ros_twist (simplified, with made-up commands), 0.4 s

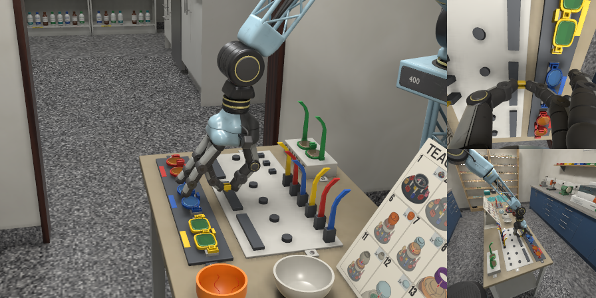R 777 -30 54, 7 -2 -100, 96 -28 7, 11, tips 0 -18 175, 30 100 175, 0 16 177, -30 103 173. Base. Camera 1350 908 630, -47 -78 -41, -86 50 3

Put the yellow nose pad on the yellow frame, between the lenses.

twist: {linear: {x: 0.172, y: 0.161, z: 0.011}, angular: {x: -0.02, y: 0.00, z: 0.01}}
gripper: {position: 0.000}
thumb: {thumb_x: 0.000, thumb_y: 0.000, thumb_z: 0.000}
index: {index_x: 0.000, index_y: 0.000, index_z: 0.000}
middle: {middle_x: 0.000, middle_y: 0.000, middle_z: 0.000}
ring: {ring_x: 0.000, ring_y: 0.000, ring_z: 0.000}
cmd_vel: {linear: {x: 0.000, y: 0.000}, angular: {z: 0.000}}
